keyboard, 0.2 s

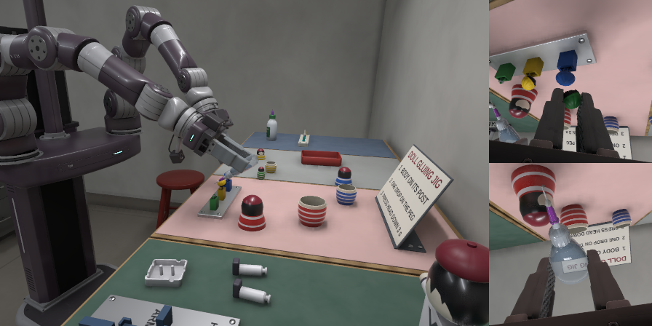R 1 198 642, 84 51 -19, 22 0 98, 38. L -41 232 787, 42 81 -40, 68 0 73, 18. Base. Camera 324, 0 30 95, 100 -1 0

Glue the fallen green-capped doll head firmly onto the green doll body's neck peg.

R> a17 r9 s23 e1 j4 x1 L> a2 r6 s11 e1 x4
